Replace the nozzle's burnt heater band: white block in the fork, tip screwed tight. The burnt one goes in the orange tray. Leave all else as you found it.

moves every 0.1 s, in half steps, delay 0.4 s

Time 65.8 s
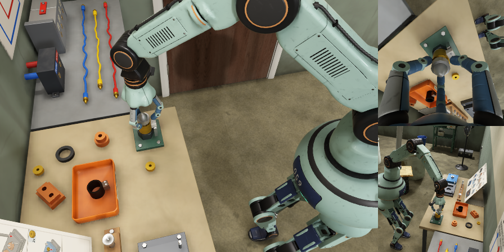C552 R465677393501600500579499439041t500472646i525514646m475514646e534566370

R500502500499508502500t500509496i491495496m509494496
R500502500499548502500t500524490i475486486m526485486
R500500500500594500500t500528487i470483480m531482481
R500500500501616498500t500527486i469482479m532482479
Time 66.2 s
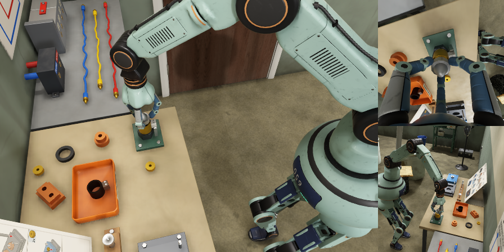C552 R465677393501600500585499447037t500472647i522512647m477513647e534566370

R500500500500616500500t500529484i466480475m534479476
R500500500500618500500t500532481i462479470m537477471
R500498500500616500500t500533480i461478468m538476469
R500498500500616500500
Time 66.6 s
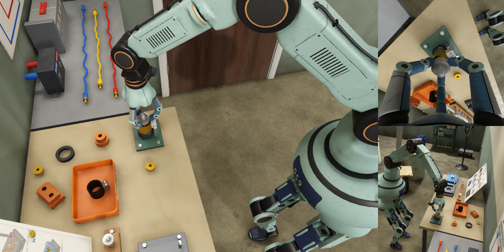C552 R465677393500600500542500409032t500476646i520512646m479513646e534566370

R500498500500618500500i461478468
R500498500500618500500
R500498500500618500500
R500498500500618500500
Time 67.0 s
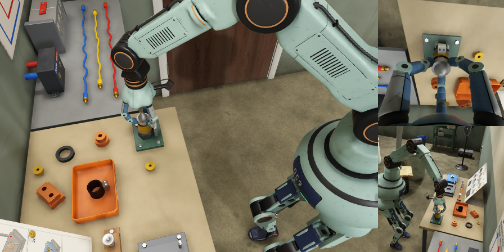C552 R465677393500600500456500410032t500477646i521512646m480513645e534566370

R500498500500618500500
R500498500500618500500
R501498503500618500500
R501498503500616500500
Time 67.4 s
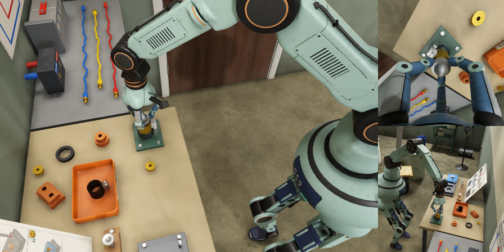C552 R465677393500600500401500488031t500477646i521512646m480513645e534566370

R502498501500618500500i460479468
R502498501499618502500
R502498501500618500500
R502498501500620500500
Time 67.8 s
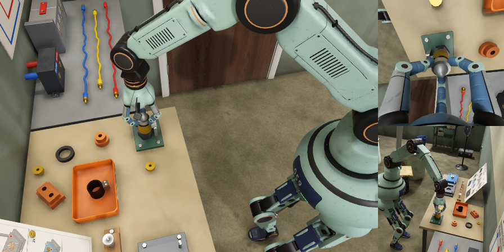C552 R465677393500600500420500561031t500477646i521511646m480513645e534566370

R502498501500618500500
R502498501500618500500
R502498501500616500500
R502498501500618500500i460480468m537475469
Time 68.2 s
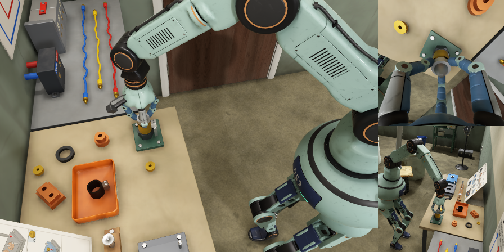C552 R465677393500600500497500600031t500477646i521512646m480513645e534566370

R502498501500608500500t500526486i467484478m530480479
R502498501500564500500t500509497i488494495m511493495
Rt500499500i501500500m500501500
R503498499500498500500t500497500i503501500m498502500
